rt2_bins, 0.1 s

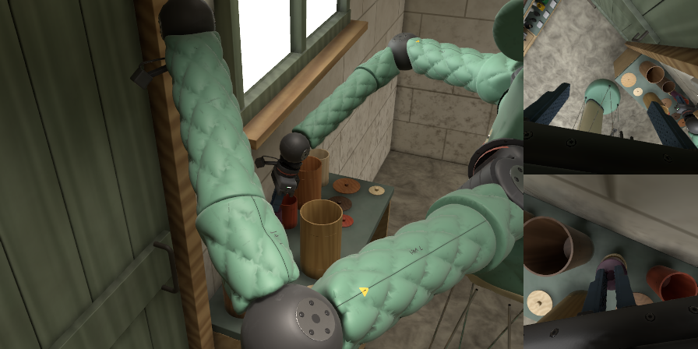R 725 -79 163, 24 20 -95, 64 -77 0, 13. L 564 459 718, 0 0 -100, 58 -81 0, 110. Camera 23 1156 1220, 43 -71 -55, -87 -49 -4

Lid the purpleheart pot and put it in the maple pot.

0 127 128 125 129 126 128 255 128 128 128 128 128 128 0
